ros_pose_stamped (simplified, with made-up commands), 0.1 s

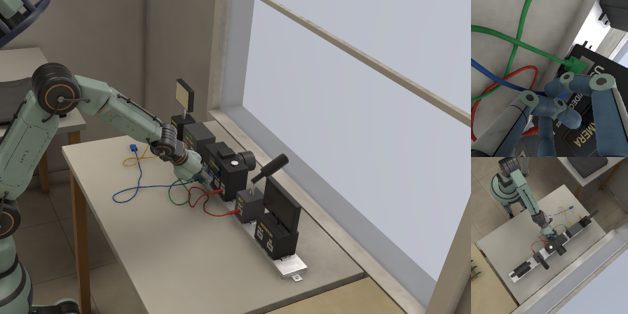R 587 82 40, 59 19 -79, 80 3 60, 15, tips 0 29 102, 8 -2 124, -8 -2 124. Base. Camera 25 -1316 1071, 37 77 -53, 92 -37 10
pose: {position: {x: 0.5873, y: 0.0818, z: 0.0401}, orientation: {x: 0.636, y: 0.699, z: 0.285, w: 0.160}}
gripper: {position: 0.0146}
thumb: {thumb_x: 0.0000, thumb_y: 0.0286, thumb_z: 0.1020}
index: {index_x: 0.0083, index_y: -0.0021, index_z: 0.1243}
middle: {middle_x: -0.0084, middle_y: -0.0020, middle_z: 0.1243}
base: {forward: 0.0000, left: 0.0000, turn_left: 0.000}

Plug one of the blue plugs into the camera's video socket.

pose: {position: {x: 0.5848, y: 0.0803, z: 0.0400}, orientation: {x: 0.636, y: 0.699, z: 0.285, w: 0.160}}
gripper: {position: 0.0000}
thumb: {thumb_x: 0.0000, thumb_y: 0.0281, thumb_z: 0.1014}
index: {index_x: 0.0004, index_y: -0.0019, index_z: 0.1193}
middle: {middle_x: -0.0010, middle_y: -0.0019, middle_z: 0.1192}
base: {forward: -0.0002, left: 0.0000, turn_left: 0.000}
